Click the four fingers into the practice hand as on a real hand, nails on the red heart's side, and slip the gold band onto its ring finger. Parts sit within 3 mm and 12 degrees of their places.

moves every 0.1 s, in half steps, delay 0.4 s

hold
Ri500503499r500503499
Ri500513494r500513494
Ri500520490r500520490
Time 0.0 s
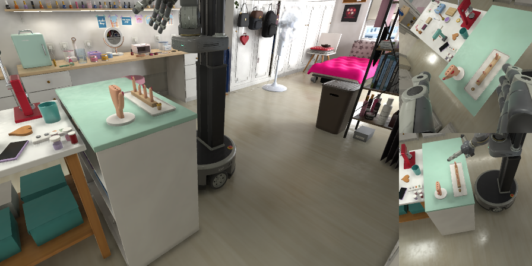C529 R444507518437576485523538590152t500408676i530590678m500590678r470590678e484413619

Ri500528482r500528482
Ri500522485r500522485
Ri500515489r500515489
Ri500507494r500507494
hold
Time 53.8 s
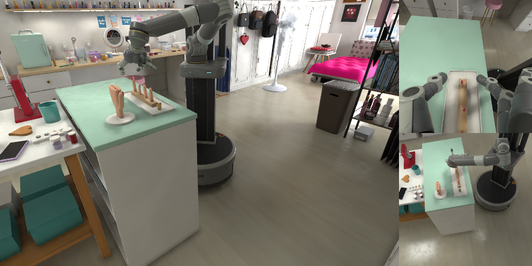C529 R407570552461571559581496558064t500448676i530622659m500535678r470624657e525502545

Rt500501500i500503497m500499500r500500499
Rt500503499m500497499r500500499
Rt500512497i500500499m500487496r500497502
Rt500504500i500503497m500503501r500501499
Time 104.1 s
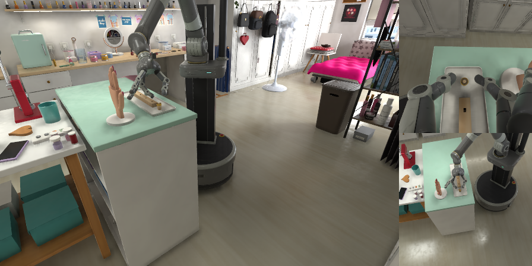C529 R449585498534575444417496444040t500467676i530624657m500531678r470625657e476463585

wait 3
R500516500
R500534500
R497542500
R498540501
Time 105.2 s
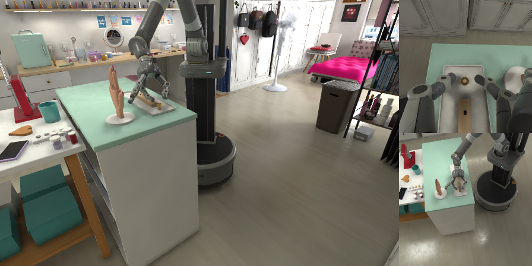C529 R449591498534575444417496444040t500467676i530624657m500531678r470625657e474465581

hold
R500502500t500504500m500496500
R500504500t500512500m500489500
Rm500489500
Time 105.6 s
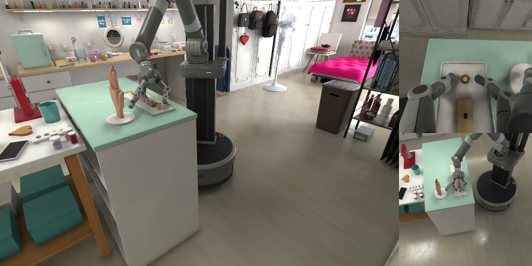C529 R449596498534575444417496444040t500467676i530624657m500531678r470625657e472468578

Rt500512500m500488500
Rt500502499i500499501m500497499r500499501
Rt500503499i500493506m500495498r500496504
Rr500493506
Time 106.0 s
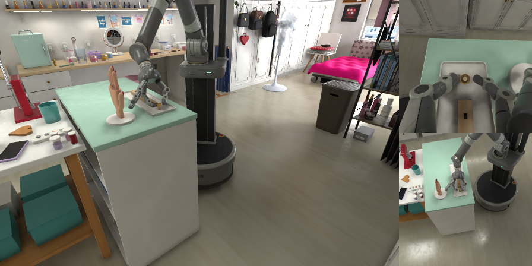C529 R448597498534575444417496444029t500473676i530624657m500525678r470625657e472468577

Rt500505499i500492506m500492498r500492506
Ri500492506r500494505
Ri500492506r500493505
Ri500492505m500493498r500493505
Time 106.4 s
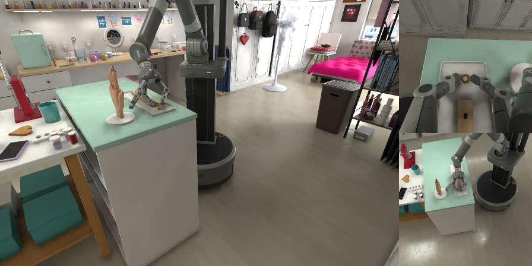C529 R448597498534575444417496444020t500477676i530621660m500521678r470623659e472468577

Rr500496502
Rr500496502
Ri500498501r500496502
R501498502i500498501r500495503
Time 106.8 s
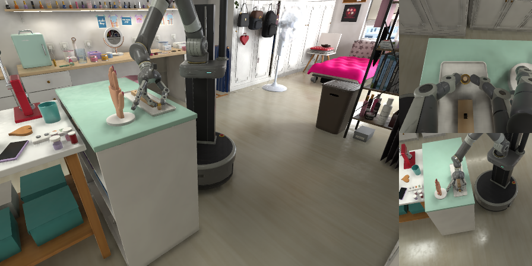C529 R448597498534575444417496444019t500478676i530612667m500520678r470614666e472468577

R501482502
R500460500
R495434496
R490414492
R484406491
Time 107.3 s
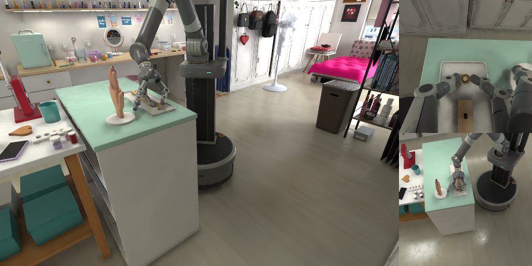C529 R449597498534575444417496444019t500478676i530606670m500520678r470607669e472468578

R480404489
R478406486
R477406484
R478406486
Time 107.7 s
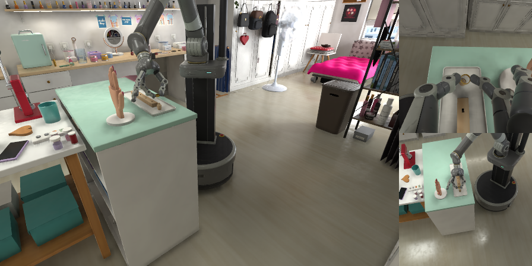C529 R447583497534575444417496444019t500478676i530605670m500520678r470606671e476463585

R475406486
R467410481
R458416475
R447434466
